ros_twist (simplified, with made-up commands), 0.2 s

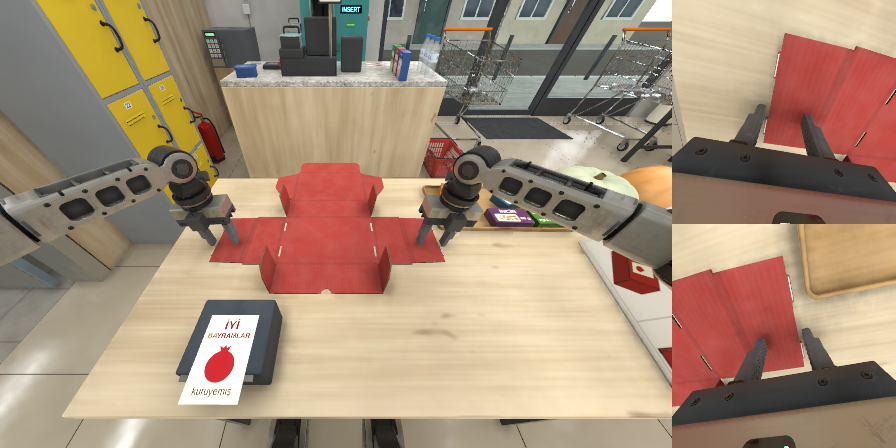R 486 -239 16, 0 9 -100, 0 -100 -9, 50. L 488 279 17, 0 -9 -100, 0 -100 9, 50. Base. Head 0 45. Camera 121 0 438, 71 0 -71, 0 -100 0

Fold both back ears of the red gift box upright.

right_twist: {linear: {x: -0.002, y: 0.045, z: -0.007}, angular: {x: 0.00, y: 0.00, z: 0.00}}
right_gripper: {position: 0.050}
left_twist: {linear: {x: -0.002, y: -0.043, z: -0.006}, angular: {x: 0.00, y: 0.00, z: 0.00}}
left_gripper: {position: 0.050}
cmd_vel: {linear: {x: 0.000, y: 0.000}, angular: {z: 0.00}}
head: {pan: 0.00, tilt: 0.00}
